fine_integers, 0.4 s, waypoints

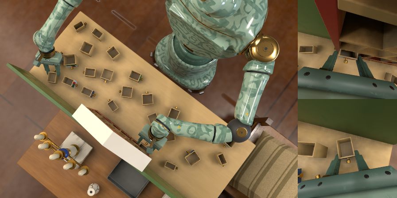R 660 -458 21, 49 29 -82, 50 -87 -1, 41. L 654 124 118, 56 0 -83, 0 -100 0, 54. Base. Camera 569 84 1335, -8 -6 -100, -62 79 0
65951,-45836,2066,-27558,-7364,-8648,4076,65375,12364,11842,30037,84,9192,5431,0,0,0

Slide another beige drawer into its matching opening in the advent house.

66011,-45882,2245,-27608,-7414,-8700,3070,65115,12380,11855,30031,100,9093,6157,-7,-2,0
